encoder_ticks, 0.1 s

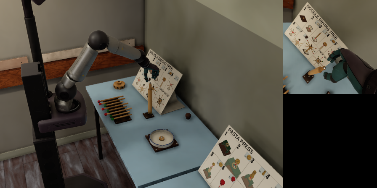R joints 16 34 37 98 -32 19 10, 597 159 1043, 0 0 -100, 90 45 0, 42, tips 15 18 124, 23 75 125, 7 76 125, -10 40 66, -22 39 59. Torso joints 740. Base. Camera 14 -1545 2115, 24 80 -55, 96 -30 0
2226,2436,2471,3162,1687,2268,2165,42,15,18,124,23,75,125,7,76,125,-10,40,66,-22,39,59,740,0,0,2048

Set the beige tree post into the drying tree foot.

2214,2445,2454,3168,1679,2250,2174,42,15,18,124,23,76,125,7,75,125,-10,40,66,-22,39,59,740,0,0,2048
